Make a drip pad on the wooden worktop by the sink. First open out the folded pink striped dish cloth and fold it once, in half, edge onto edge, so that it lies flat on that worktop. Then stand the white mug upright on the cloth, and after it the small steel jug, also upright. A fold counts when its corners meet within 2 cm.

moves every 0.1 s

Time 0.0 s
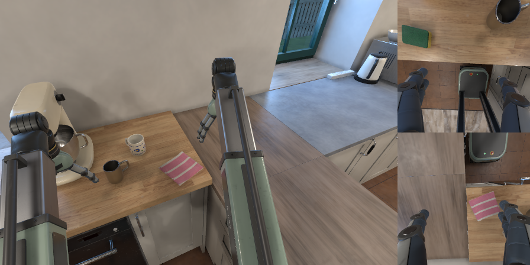C539 R519617398500600500408500460126t500425646i512574647m488574647e520566375 L397634350500600500592500540126t500575645i512426647m488426647e407580328

R500499500t500501500i500499500m500499500 L500499500t500499500i500501500m500501500
R497501500500505500500t500512500i500488500m500488500 L501498500503503500500t500488500i500512500m500512500
R493505502500513500500 L502497501508507500500i500512500m500512500
R487509503500523500500t500510499i500490499m500490499 L503495502515513500500t500490500i500511500m500511500
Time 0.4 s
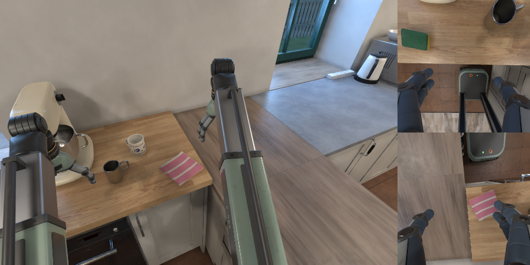C539 R516619396500600500405500468109t500436646i512562647m488562647e518568373 L395634347500600505593498536110t500564646i512437647m488437647e405581324

R483513504500531500500t500507499i500490499m500490499 L504493502520517500500t500493500i500511500m500511500
R479515504500537500500t500506500i500489500m500489500 L504492503524521500500t500494500i500511500m500511500
R478516505500540500500t500506500i500488500m500488500 L505491504526522500500t500494500i500511500m500511500
R478516505500541500500t500506500i500488500m500488500 L505492504527523500500t500494500i500511500m500511500
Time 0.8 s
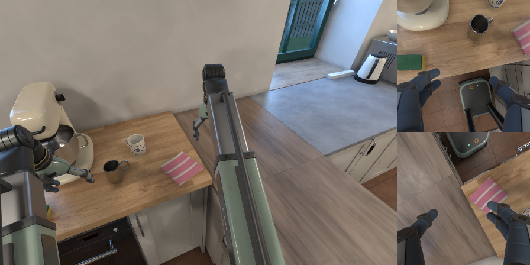C539 R511623400500600500400500508089t500444646i512549647m488549647e515571377 L399631352505595530599491512089t500557646i512450647m488450647e407581314

R477517505500541500500t500507500i500488500m500488500 L505492504527523500500t500493500i500511500m500511500
R478517505500541500500t500508500i500488500m500488500 L504492504527523500500t500492500i500511500m500511500
R477517505500541500500t500509500i500488500m500488500 L504492505527523500500t500491500i500512500m500512500
R478517506501542500500t500509500i500488500m500488500 L504492505526522500500t500491500i500512500m500512500
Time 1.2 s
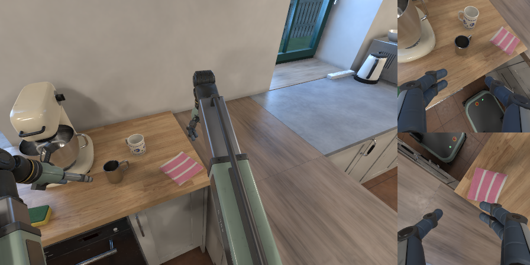C539 R504629402500600500415501553065t500453646i512535647m488535647e509576379 L401628354516582555598492482066t500547646i512464647m488464647e405586302

R477517506501542500500t500509500i500488500m500488500 L504493505525521500500t500491500i500512500m500512500
R477517505501542500500t500509500i500488500m500488500 L503494504522518500500t500491500i500513500m500513500
R478517505500542500500t500512500i500489500m500489500 L503495503518515500500t500489499i500512499m500512499
R478517505500542501500t500512500i500495500m500495500 L502496502512511500500t500488499i500506499m500506499
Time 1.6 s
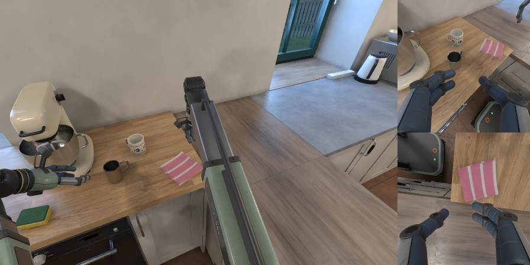C539 R496635404501600500449500586039t500466646i512522647m488522647e502580380 L402626356529567568592499462040t500535646i512478647m488478647e400591296

R478518506500542501500t500512500i500496500m500496500 Lt500488500i500505500m500505500
R478519506500541501500t500512500 Lt500488500
R477520505500541500500t500504499i500494499m500494499 Lt500497499i500503499m500503499
R478521505500541500500t500514495i500487496m500487496 Lt500487495i500512496m500512496
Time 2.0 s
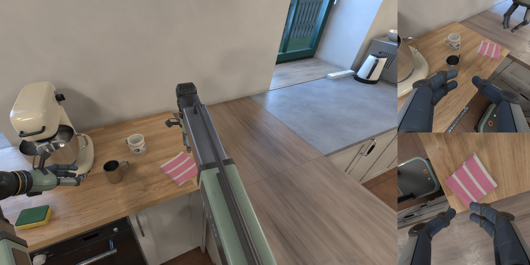C539 R489642406500600500494500600023t500477645i512517646m488517646e496586382 L403626356532564570591500458025t500524645i512482646m488482646e399593295

R477522505500542500500t500505499i500497499m500497499 Lt500495499i500503499m500503499
R478523505500542500500t500512497i500494498m500494498 Lt500487497i500508498m500508498
R478523505500542500500t500497502i500507502m500507502 Lt500502503i500494502m500494502
R478523505500542500500
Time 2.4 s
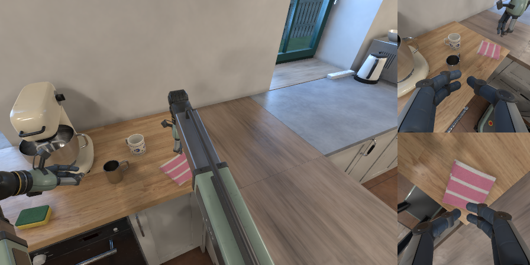C539 R481650408500600499540500591013t500485644i512514645m488514645e490592384 L403626356532564570591500458013t500516644i512486645m488486645e399593295

R477523506501542500500
R478523506501542500500t500497501
R477523505501541500500 Lt500501500
R478523505500541500500
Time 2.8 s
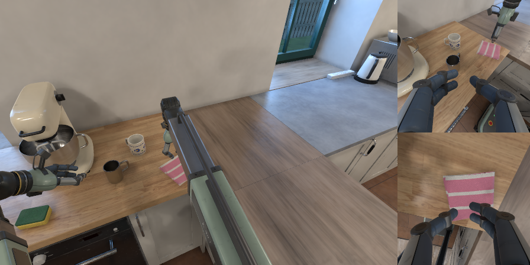C539 R474657410500600500578500563021t500481645i512518646m488518646e483599386 L403626356532564570591500458021t500520646i512482646m488482646e399593295

R478523505500542500500 L500499500
R478522505500541500500
R479521505500538500500
R483518504500533500500
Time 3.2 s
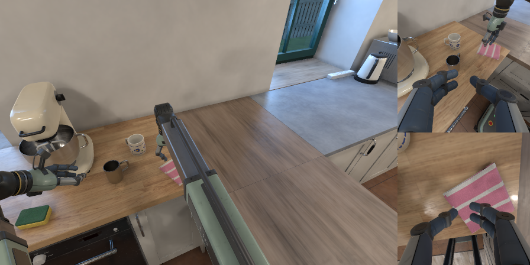C539 R467665411501600500598500522021t500480645i512518646m488518646e477605388 L403626356532564570591500458021t500520646i512482646m488482646e399593295

R486514503500527501500
R490510502501519501500
hold
R498501501500504500500
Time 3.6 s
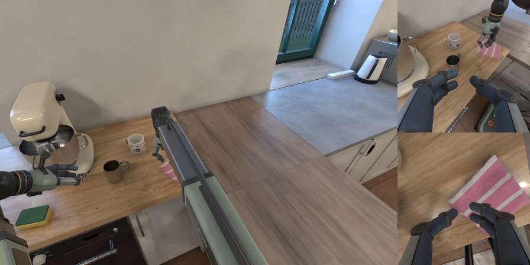C539 R464669412500600500600500501021t500480645i512518646m488518646e474609389 L403626356532564570591500458021t500520646i512482646m488482646e399593295

R500499500
hold
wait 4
R501498500
hold
